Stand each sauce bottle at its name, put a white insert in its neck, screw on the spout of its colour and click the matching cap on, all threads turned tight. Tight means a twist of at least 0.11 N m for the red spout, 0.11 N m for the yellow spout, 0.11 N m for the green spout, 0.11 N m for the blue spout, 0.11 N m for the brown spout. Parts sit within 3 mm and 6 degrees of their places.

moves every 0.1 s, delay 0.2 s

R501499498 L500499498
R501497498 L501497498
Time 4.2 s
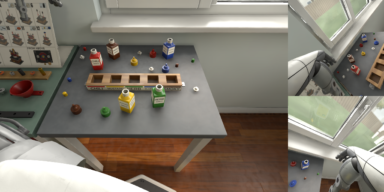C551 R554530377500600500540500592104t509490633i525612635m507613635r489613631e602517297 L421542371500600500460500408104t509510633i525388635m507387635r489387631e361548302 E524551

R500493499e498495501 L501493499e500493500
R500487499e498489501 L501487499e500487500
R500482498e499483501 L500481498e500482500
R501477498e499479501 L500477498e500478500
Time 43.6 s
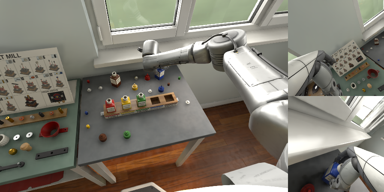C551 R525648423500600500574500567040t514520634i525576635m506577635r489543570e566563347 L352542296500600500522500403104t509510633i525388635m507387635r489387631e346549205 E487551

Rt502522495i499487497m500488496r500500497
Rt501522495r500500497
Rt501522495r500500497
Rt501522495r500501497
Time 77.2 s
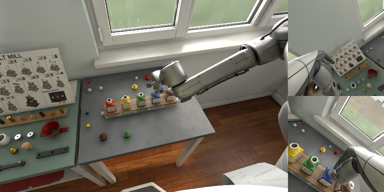C551 R515633370500600501478499597001t517538633i517563633m507547572r489545563e602545339 L352541298500600500522500403072t509509633i516390635m507453580r489457572e346547207 E487551

R504498499t499495501i499506502m500500505r500499506e501494500 L525508535t502489500i500511500
R507488502t499494501i499507502m500501504r500500505e505488497 L529521540t501491500i500509500
R509479505i499506501 L528525536t501491500i500509500
R507482503t500499500i500501500m500500502r500500501 L519517520t501491500i500510500
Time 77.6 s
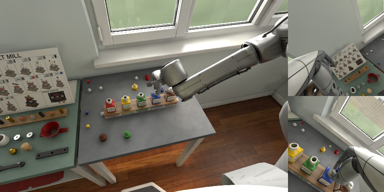C551 R516631369501600500478500597008t516533634i517568635m507548577r489544570e603541336 L361541309500600499523499403050t511495634i516405636m507453580r489457571e347530208 E487551

L508507506t502490500i500509500e500497505
Lt501491500i500509500e495514507
Rm500499501 Lt501491500i500510500e493521510
R501500500t500499500i500501500 L500502500t501492500i500511500e494519510
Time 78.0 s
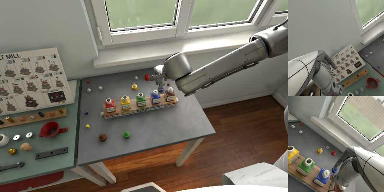C551 R518626370500600500478500597010t516532634i517569635m507548579r489544571e604538335 L365545315500600500522500403033t513484634i516417636m507453580r489457571e348526210 E487551

R509491505t500498500i500502500 L509508510t501492500i500507500e496509516
R519478513 L518518523t501492500i500506500e495510528
R524472518 L526524532t500501499i500504499e493524544
R522474517 L529528538t501488497i502516496m500500499r500500498e494535555
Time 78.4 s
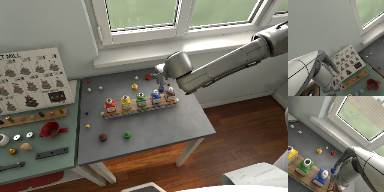C551 R521623372501600500478500597012t515531634i517571635m507547580r489544571e607535333 L368549319500600500523500403019t514475634i516427636m507453580r489457571e346532217 E487551

R515482512 L529530540t500499500i500501500m500500501r500499500e499538560
R507491505 L529530540t500498501
L529530539i499494501m500500501r500500501
L529529538t501488497i502511496m500500498r500500498
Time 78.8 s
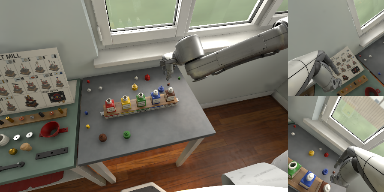C551 R527615377500600500478500597012t515530634i517571635m507547580r489544571e612528328 L379561335500600499523499403012t515471634i517432635m507453581r489456571e345546239 E487551

L529529538t500498500i499499500m500500499r500501500
L528529539i499496501
L527530539m500500501r500500501
L527530539
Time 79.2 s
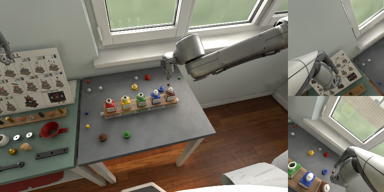C551 R527615377500600500478500597012t515530634i517571635m507547580r489544571e612528328 L390573352500600499522499403009t516467634i517433635m507453580r489457571e350557259 E487551

L527529538
L528529539
L527530539
L526530539
